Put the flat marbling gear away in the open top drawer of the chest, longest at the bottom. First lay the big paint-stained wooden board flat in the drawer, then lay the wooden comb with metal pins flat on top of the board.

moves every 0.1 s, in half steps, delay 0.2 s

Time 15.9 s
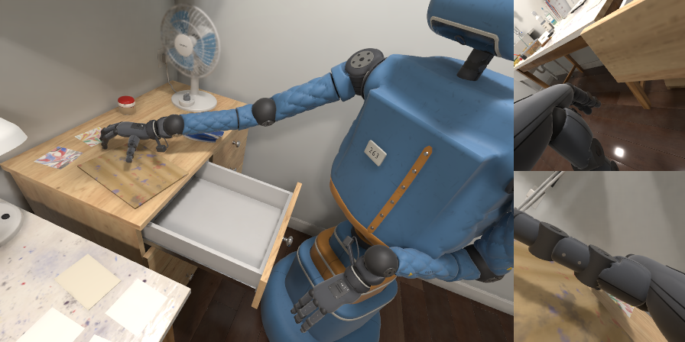C539 R404641428447585498415447497063t625506534i527581625m506590624r484590621e524597449 L567670325500600500591500542096t517513622i529394623m506393625r482393621e667626340

R532498464
R535498455i500499500
R535496455i500498500e519522497
R533496459i500497500
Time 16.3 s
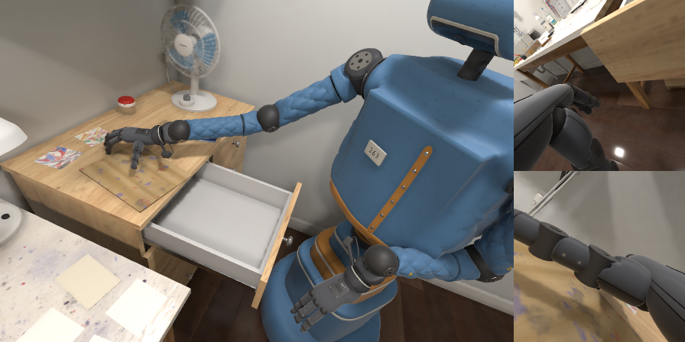C539 R411642420447585498415447497064t625506534i527582625m506590624r484590621e530604449 L567670325500600500591500542096t517513622i529394623m506393625r482393621e667626340

R528498464i500496500
R518498476
hold
hold
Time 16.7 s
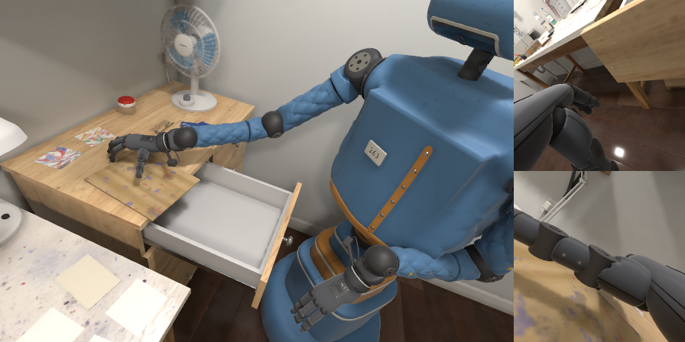C539 R416642413447585498416447497063t625505534i527580625m506590624r484590621e533608448 L567670325500600500591500542096t517513622i529394623m506393625r482393621e667626340

L500496500
R502488500i500499499e502496488 L500490500e499500465
R502476500e508488477 L500480500e501492427
R502462498i500501499e509474471 L502468498e498480411
R502458498i500502500e509464471 L504462499e494468422
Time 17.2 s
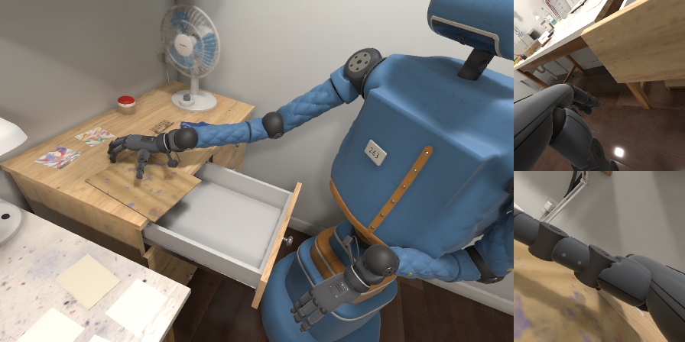C539 R416641413447585498415447497063t625505534i526579625m506590624r484590621e533608447 L567670325500600500591500542096t517513622i529394623m506393625r482393621e667626337

R504458501i500502501e506458473 L502460498e495462457
R502458500e506456475 L502462500e496462485
R502464500e504460476 L502466502e498466498
R502474500e503470478 L502474500e498476500
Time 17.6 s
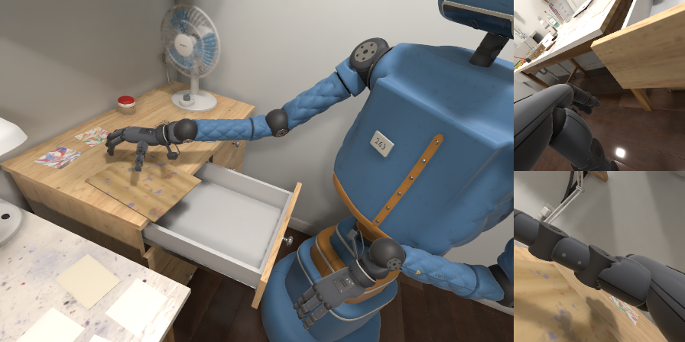C539 R416633413447585498415447497064t625505534i527581624m506590624r484590621e535601442 L567662324500600500591500542096t517513622i529394623m506393625r482393621e667620322

R502486500e503484480 L500484500e498486500
R502494500e500494486
hold
hold
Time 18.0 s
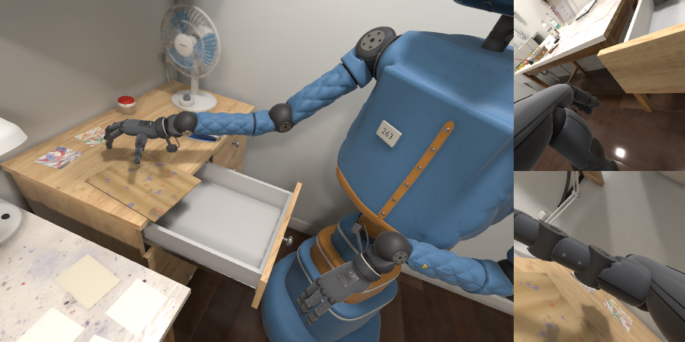C539 R416628413447585498415447497064t625505534i527581625m506590624r484590621e537594437 L567657325500600500591500542096t517513622i529394623m506393625r482393621e667614322

hold
hold
R529496482501506504500t489488532i499495500m500494501r500495500
R558496465503514509500t468482560i499489500m500489500r501489500e556546462
R581496448502520510500t440485575i499488500m500488500r501489500e573552461 L504498499
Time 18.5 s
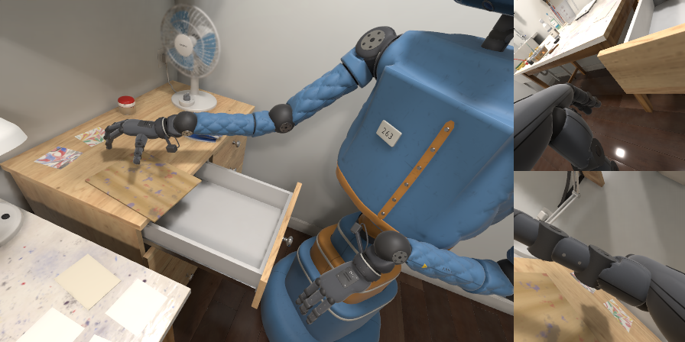C539 R416628413446584499416446497064t625505534i527581625m506590624r484590621e539597436 L567657325500600500591500542096t517513622i529394623m506393625r482393621e667614322

R592494443502522514500t414500561i499495500m500488500r501488500e574546469
R597494438504524515500t420511534i500496500m500488500r501488500e568536478
R597494436504524515500m500495500r500495500e553526486
R597496434501524516500t477512502m500495500r501494500e540518490
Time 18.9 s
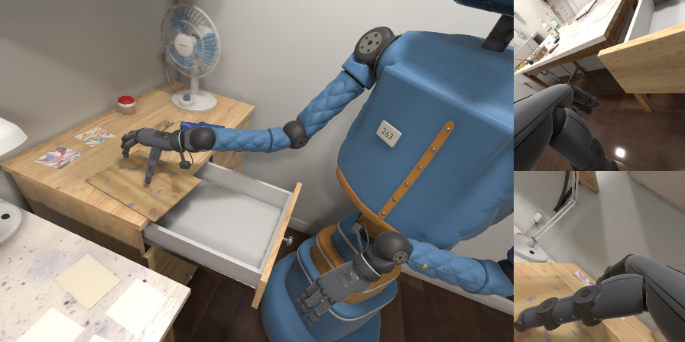C539 R431628404441580507420440507072t569486611i526570625m506577625r485578621e552605430 L567657325500600500591500542096t517513622i529394623m506393625r482393621e667614322

R597496436501524516500t493510499e526510490
R597496436504524515500t498511500e514504486
R597496436504522515500t500511500e503498478
R592504440504522515500t500513500e503494466
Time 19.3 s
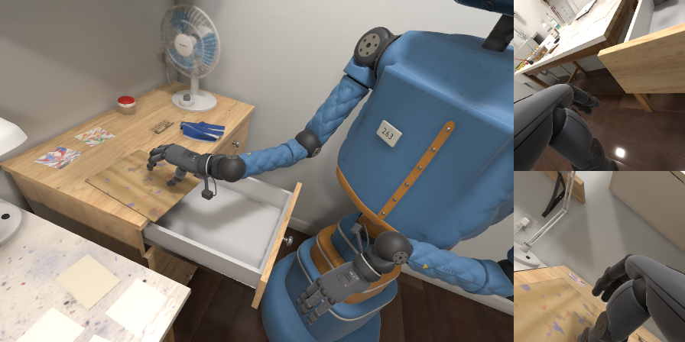C539 R455627389434572521431430521049t517504624i525568625m506569625r485569621e562610427 L567657325500600500591500542096t517513622i529394623m506393625r482393621e667614322

R586516445504520515500t500513500e498488459
R563544459506512515500e487484468
R533566481508504515500t500508499i500496499m500498499e476480474
R493558507508502513500t500503500i500501500m500499500e471480477
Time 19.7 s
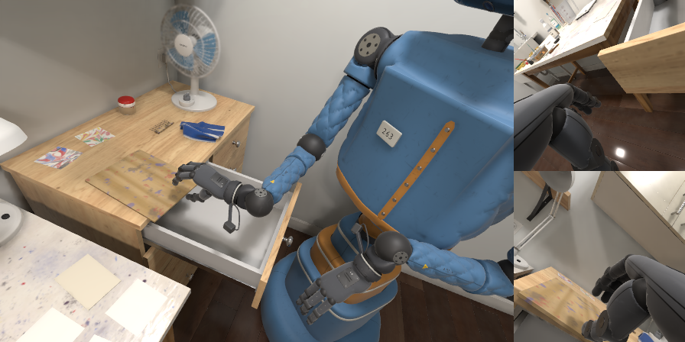C539 R474629376429563533444422528034t517518624i525568625m506569625r485569621e562608420 L567657325500600500591500542096t517513622i529394623m506393625r482393621e667614322

R462532522506500511500t500503500i500499500e465476480
R454514525505500507500t501509498i500497499m500498499e463476488
R458502524503500505500t500502500i500501500m500501500e469480491
R462500520501500504500
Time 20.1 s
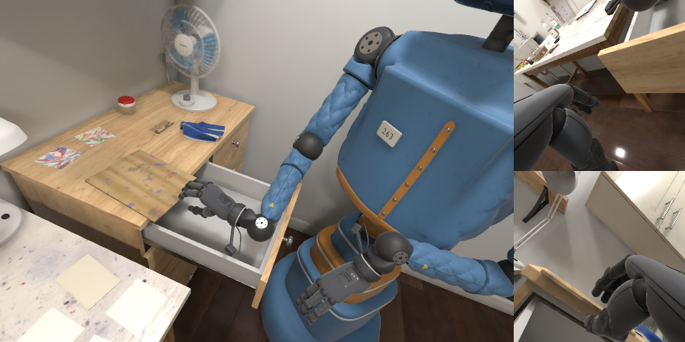C539 R472639377424554537452416524028t517523624i525568625m506568625r485569621e557605417 L567657325500600500591500542096t517513622i529394623m506393625r482393621e667614322

R467498519501500504500
R482498511
hold
R502496502
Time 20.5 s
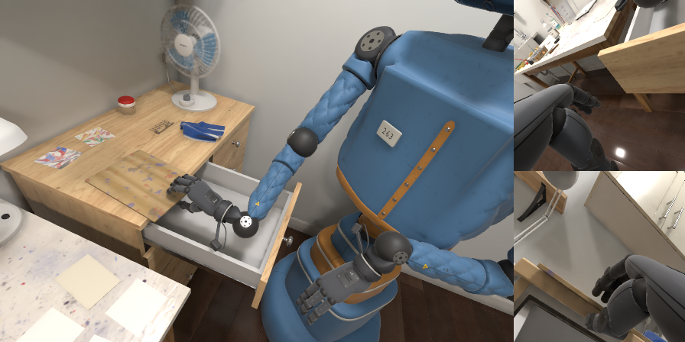C539 R462640382422550538455413523027t517525624i525568625m506568624r485569621e551600415 L567657325500600500591500542096t517513622i529394623m506393625r482393621e667614322

hold
hold
hold
hold
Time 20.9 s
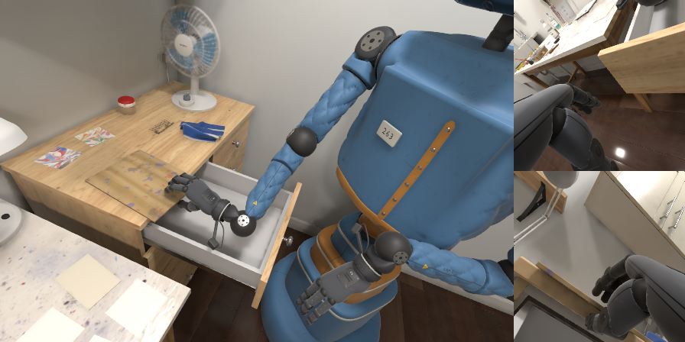C539 R462640382422550538455414523027t517525624i525568625m506569624r485569621e551600415 L567657325500600500591500542096t517513622i529394623m506393625r482393621e667614322

R502496502
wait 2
Rt500503500i500498500m500497500r500496500
Rt500505500i500495500m500495500r501494500
hold
Rt500505500i500495500m500495500r501494500
Rt500504500i500495500m500495500r501494500
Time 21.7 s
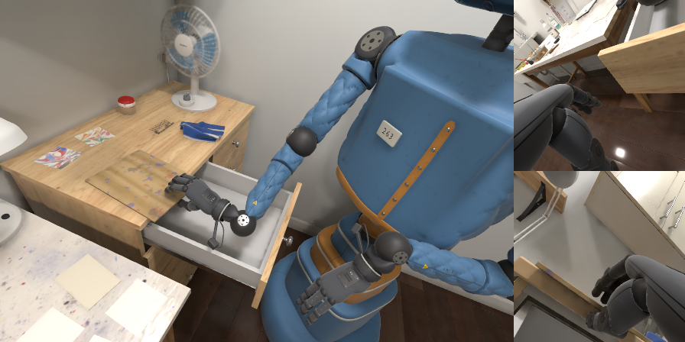C539 R462640382422550538455414523019t517529624i525565625m506565625r486564621e551600415 L567657325500600500591500542096t517513622i529394623m506393625r482393621e667614322

Rt500504500i500495500m500495500r501494500
Rt500499500i500495500m500495500r501494499
Ri500495500m500497500r501494499
Rt500508498i500497499m500498499r500498499
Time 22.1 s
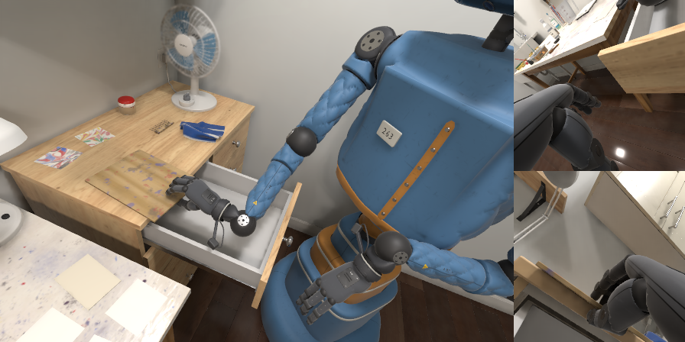C539 R462640382422550538455414523012t517531624i525560625m506560625r486558622e551601415 L567657325500600500591500542096t517513622i529394623m506393625r482393621e667614322

Rt502523492i499491496m500496497r500498499
Rt504535485i499485493m500492496r500496498
Rt505535484i499482492m500490495
Rt504530486i498481491m500488494r501493497
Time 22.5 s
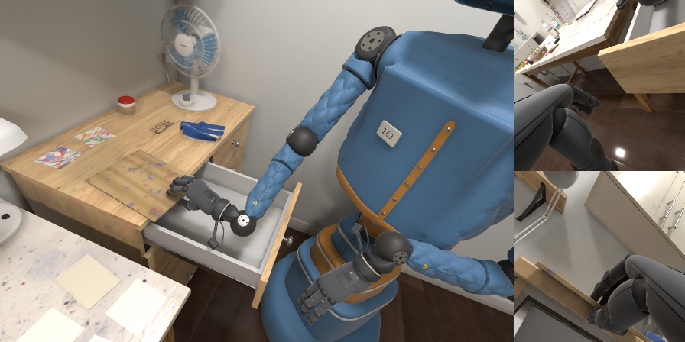C539 R462640382422550538455413522008t517535623i524558624m506560625r487557621e551600415 L567657325500600500591500542096t517513622i529394623m506393625r482393621e667614322

Rt504528487
hold
hold
R509480497
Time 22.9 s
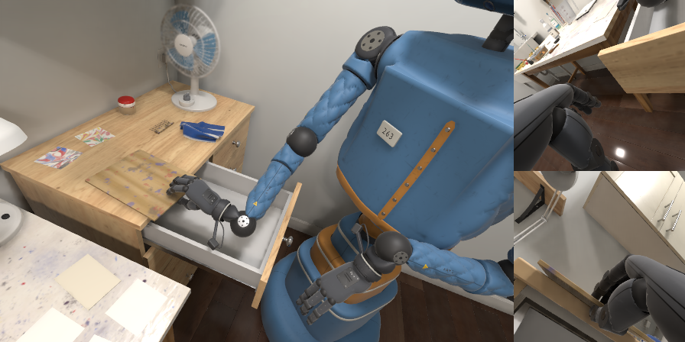C539 R462639382421548539457412521005t517537622i524558624m506560624r487557621e551600414 L567657325500600500591500542096t517513622i529394623m506393625r482393621e667614322

R517458495497502495500
R525446496
R527440496
R535434497498498498500
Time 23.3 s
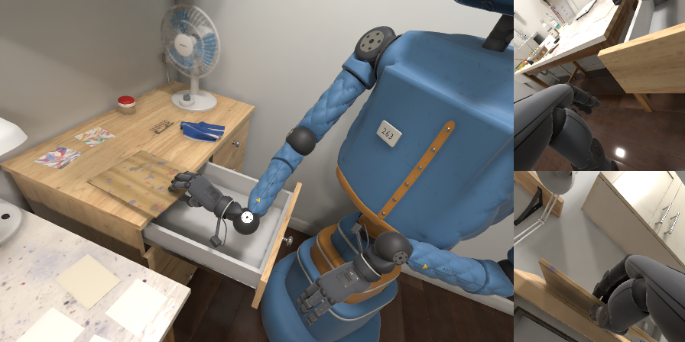C539 R465632382422549539457413522003t517538622i524556624m506558623r487556621e552603421 L567657325500600500591500542096t517513622i529394623m506393625r482393621e667614322

R544428501498496498500m500492496
R554420504498494500500
R560414503500492500500e504510549
R564414504500490500500
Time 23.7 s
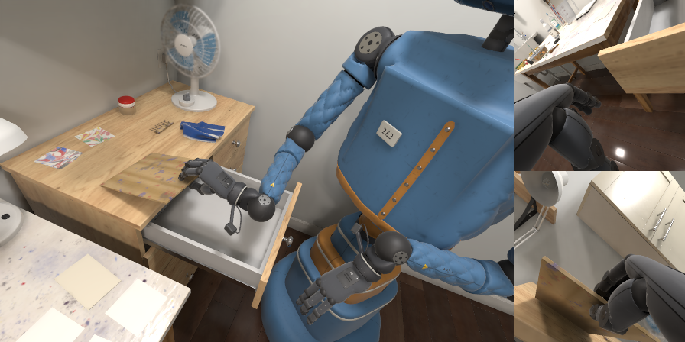C539 R474617381421550536454414521001t517539621i524555623m506556623r487555620e554607431 L567657325500600500591500542096t517513622i529394623m506393625r482393621e667614322

R566416506500490502500
R573422509500490502500e532518525
R579428512500490502500e541520521
R585442515500490502500t504524489e549520522
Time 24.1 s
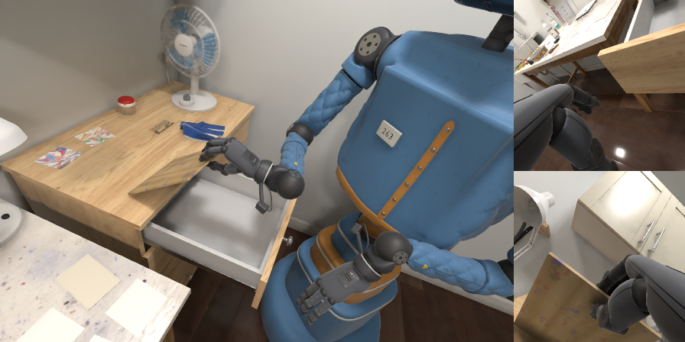C539 R486602382419550531453414517000t517540621i524556624m506556623r487555620e555608439 L567657325500600500591500542096t517513622i529394623m506393625r482393621e667614322

R586456518500490502500e557520521
R572470515500492502500t504522490i498480491r500494498
R551480512500494502500
R525490508
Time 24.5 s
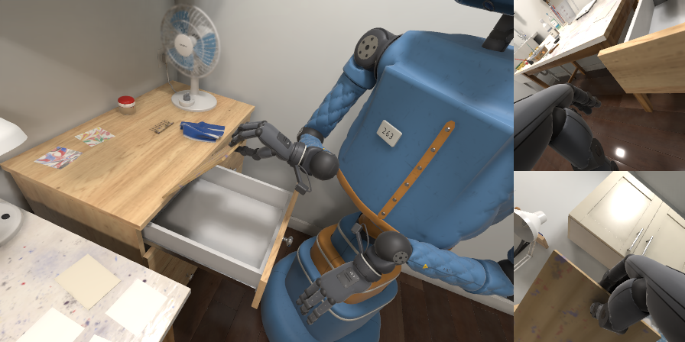C539 R506590386417551523451414514000t517541621i524558624m506556623r487555620e569614445 L567657325500600500591500542096t517513622i529394623m506393625r482393621e667614322

R510494504
hold
hold
R499524504
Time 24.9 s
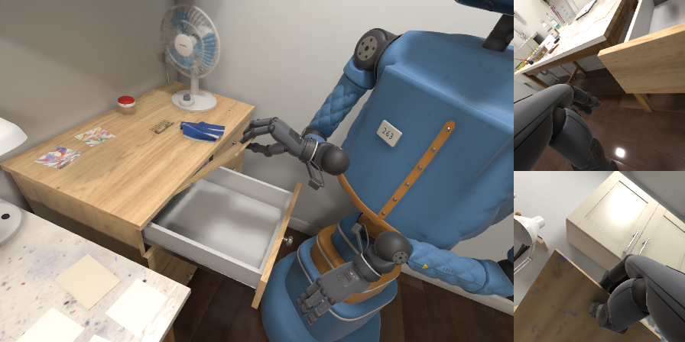C539 R509589387417551522451414513000t518541621i524558624m506556623r487554621e570614446 L567657325500600500591500542096t517513622i529394623m506393625r482393621e667614322

R497554508500500500500
R494578513500500498500
R489586517498500498500t502522491i498479490r500494497e508500528
R475580518498500498500e498496526
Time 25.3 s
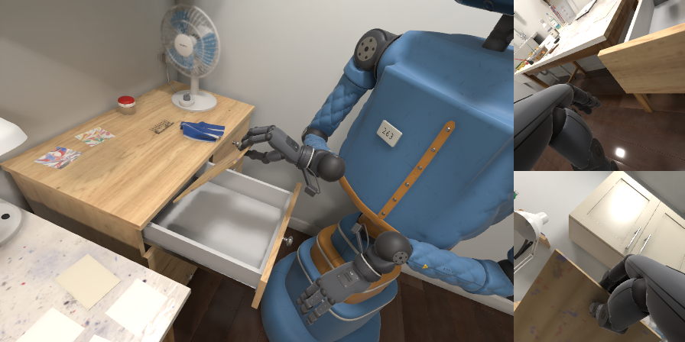C539 R508600388417551522450414513000t518541621i524558624m506556623r487554621e573614450 L567657325500600500591500542096t517513622i529394623m506393625r482393621e667614322

R458568520e489494519
R448558522
R446554522
R444552522
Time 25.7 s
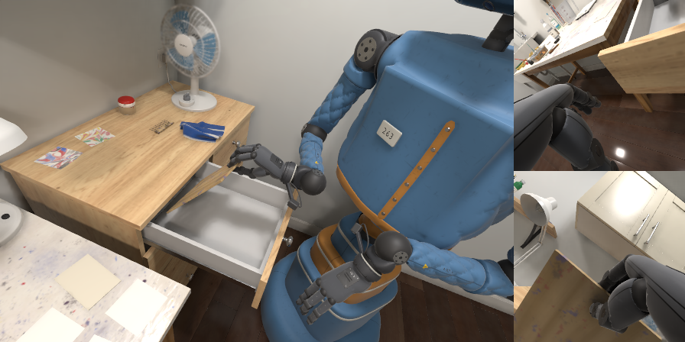C539 R501615392418552522449415514000t518541621i524558624m506556623r487554620e572614454 L567657325500600500591500542096t517513622i529394623m506393625r482393621e667614322

R446550520500500500500
R465546515499500494500
R489544506498500490500
R515538496495500483500
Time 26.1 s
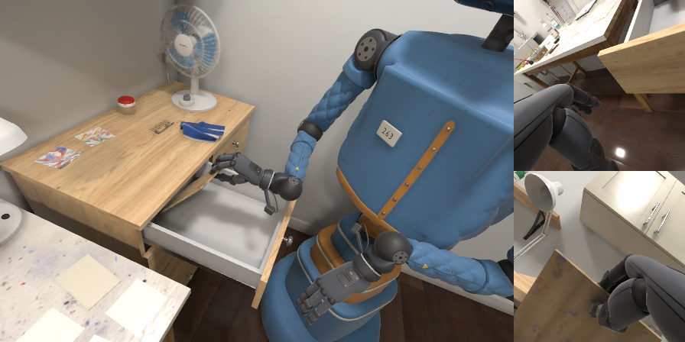C539 R488629396419554522448416514000t518541621i524558624m506556623r487554620e568612456 L567657325500600500591500542096t517513622i529394623m506393625r482393621e667614322

R532534489493500479500
R536534487494500477500e517506495
R532532489494500475500
R528528490494500477500t503524488m500494497r500495498
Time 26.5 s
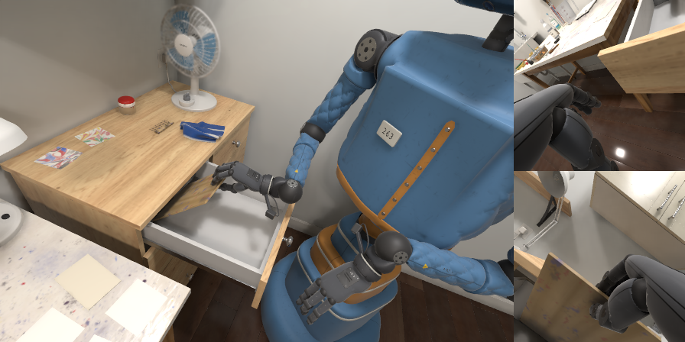C539 R493637395426565520438424517000t517539622i524556624m506556623r487554620e571613454 L567657325500600500591500542096t517513622i529394623m506393625r482393621e667614322

R521524493495500483500
R513512496497500491500
Rt504527487i499483491m500496498
hold
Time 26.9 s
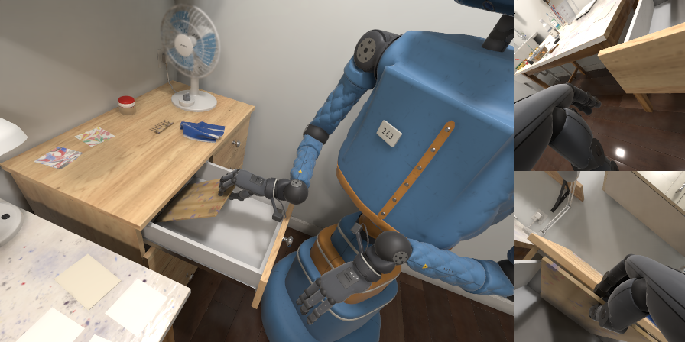C539 R498643393437576517427435520001t517537622i524555623m506555622r487553620e574614453 L567657325500600500591500542096t517513622i529394623m506393625r482393621e667614322

hold
R502498500498500498500t500499500i501507500m500507499r499507499
Rt500499500r499508500
Rt499500500i501515504m500511503r499514505
Rt500501500i501515503m500514505r499514504
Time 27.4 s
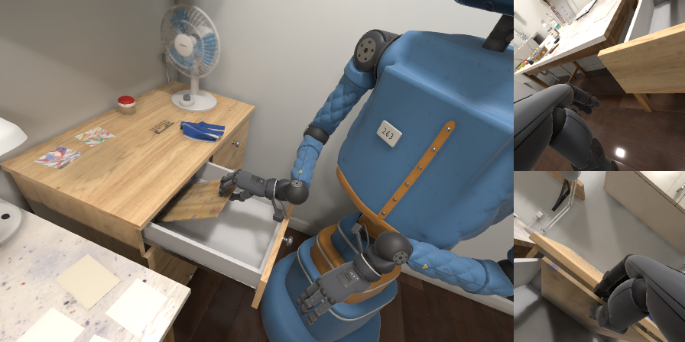C539 R498643393437576517427435520002t517537622i524556623m506556622r487554620e574614453 L567657325500600500591500542096t517513622i529394623m506393625r482393621e667614322

Rt500501500i501515503m500514505r499515503
Ri501515501m500515504r499515502
Ri501515500m500515502r499515501
Ri501515500m500516502r499515500
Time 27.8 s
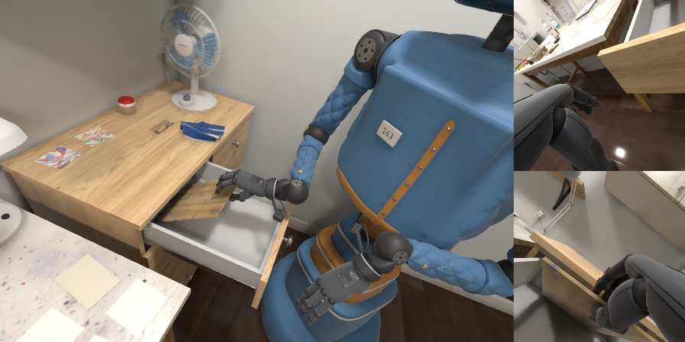C539 R498644393438576517426436520022t516536623i526575626m506573626r485573624e574614453 L567657325500600500591500542096t517513622i529394623m506393625r482393621e667614322

Ri501514499m500516501r499516499
Ri501513498m500516500r499515498
Ri501509497m500516498r499515497
Ri501508497m500516497r499515496
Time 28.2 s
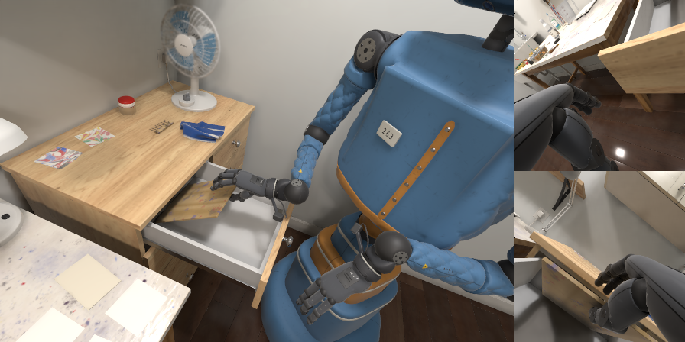C539 R498644393438576517426436520039t516536623i528591627m506590629r484589624e574614453 L567657325500600500591500542096t517513622i529394623m506393625r482393621e667614322

R502500500i501510497m500516497r499515496
R510514498499502494500i501512496m500516496r499515495
R519532493497502483500i501511496m500516495r499515494
R526542490494502477500i501509496m500515494r499514493
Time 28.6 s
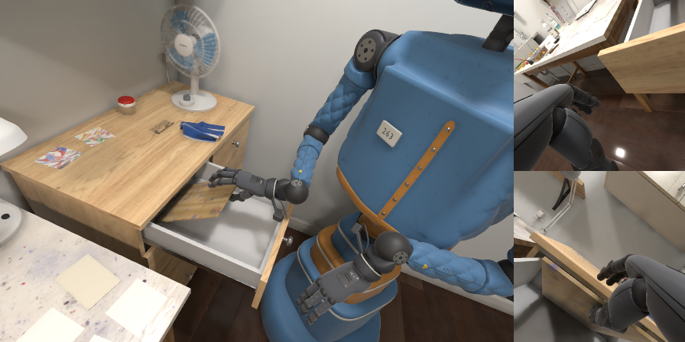C539 R498644393438576517426436520055t516536623i529603623m506610626r482608620e574614453 L567657325500600500591500542096t517513622i529394623m506393625r482393621e667614322

R526546488492504476500i501508495m500515492r499514492
R524548492492504474500i501508495m500514491r499513491
R519548493492500472500i501508495m500514491r499513490e503502492
R515542496492500474500i501510494m500513490r499511490e498500498
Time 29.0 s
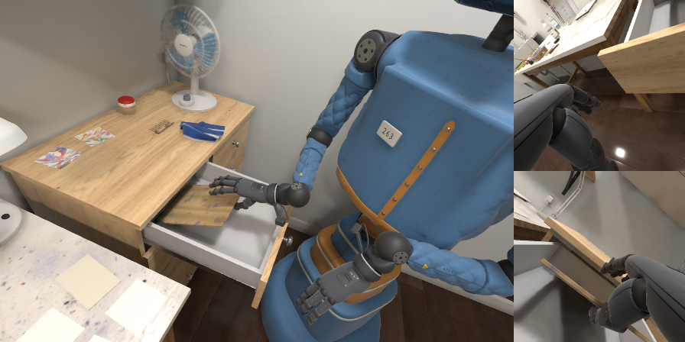C539 R503653390450586515418448524070t516536623i530615618m506629620r480626613e578615450 L567657325500600500591500542096t517513622i529394623m506393625r482393621e667614322

R511536496493500479500i501510493m500513489
R511530496493500481500i501508493
R510528498493500479500i501507494m500505495
R508528499494500477500i501508492r500501499
